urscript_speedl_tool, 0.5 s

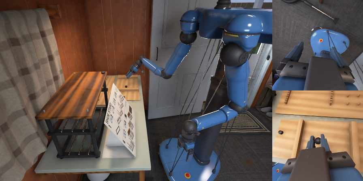R -89 657 1421, -65 73 -19, -28 0 96, 23. L 299 836 644, 0 100 0, -29 0 96, 94. Base. Camera 1549, 0 50 86, 100 1 0

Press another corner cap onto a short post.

speedl(in_tool([0.152, -0.091, 0.026, 0.00, 0.00, 0.00]), a=5) # right
rq_move(255) # right
speedl(in_tool([0.000, 0.000, 0.000, 0.00, 0.00, 0.00]), a=5) # left
rq_move(0) # left
set_base([0.000, 0.000, 0.000])
